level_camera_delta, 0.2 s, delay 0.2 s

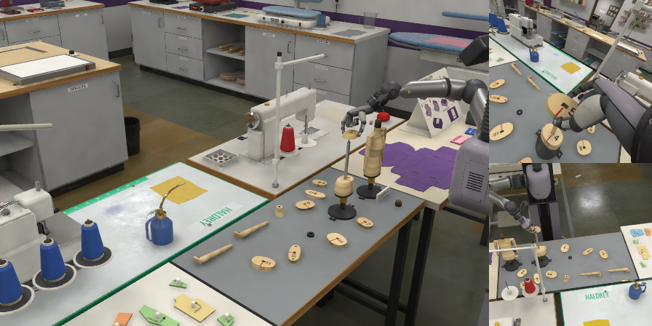R 385 700 1721, -25 85 -46, -88 0 48, 28, tips 13 11 104, 13 66 105, 5 38 52, -8 36 47. Base. Camera 1795, 0 43 90, 100 0 0

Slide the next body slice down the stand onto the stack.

R495507501499495501485t503523495i501478495m500500500r500500500 B500500500
